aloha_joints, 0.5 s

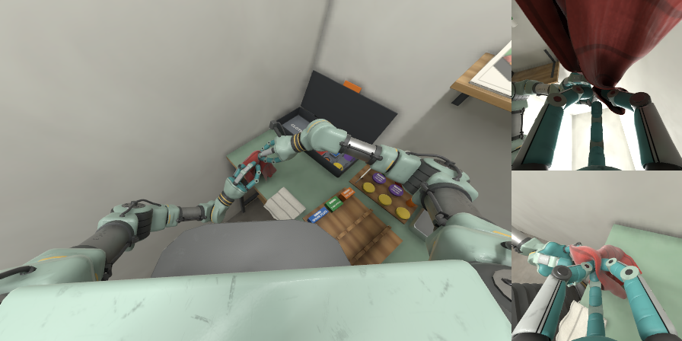R joints 54 41 -70 104 89 -53 131, 516 -50 961, 25 70 -67, 51 -69 -52, 0, tips 0 -7 146, 9 5 148, -6 0 148. L joints 40 21 -102 69 -91 -85 117, 486 -17 944, 55 -67 50, 83 49 -27, 16, tips 0 16 146, 14 -8 147, -14 -8 146. Torso joints 469. Base. Head -3 56. Camera 97 -4 1492, 55 -3 -83, -5 -100 0
[0.693, 0.370, -1.781, 1.206, -1.588, -1.487, 2.047, 0.12, 0.000, 0.016, 0.146, 0.014, -0.008, 0.147, -0.014, -0.008, 0.146, 0.934, 0.716, -1.214, 1.820, 1.562, -0.920, 2.292, 0.00, 0.000, -0.007, 0.146, 0.009, 0.005, 0.148, -0.006, 0.000, 0.148, 0.469, 0.000, 0.000, 0.000, -0.053, 0.979]

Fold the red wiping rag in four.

[0.702, 0.357, -1.778, 1.202, -1.584, -1.472, 2.038, 0.12, 0.000, -0.011, 0.130, -0.018, 0.011, 0.123, 0.018, 0.010, 0.122, 0.934, 0.716, -1.213, 1.821, 1.562, -0.920, 2.292, 0.30, 0.000, 0.019, 0.128, -0.028, -0.016, 0.115, 0.031, -0.018, 0.114, 0.469, 0.000, 0.000, 0.000, -0.053, 0.979]
